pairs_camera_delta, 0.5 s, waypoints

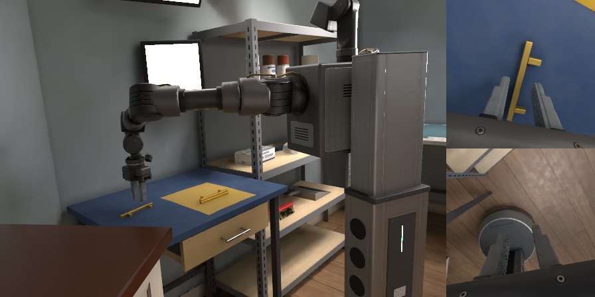R 470 -16 1552, 6 98 19, 92 -13 36, 32. L -315 184 1266, 7 98 19, 81 6 -59, 32. Base. Camera 1234, -6 -98 -19

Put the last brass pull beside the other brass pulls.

R: position x=+0 y=+0 z=+0 | L: position x=-8 y=+38 z=-6 rotation rx=+0.2 ry=+0.4 rz=+0.1 | base forward=+0 left=+0 turn_left=+0.0
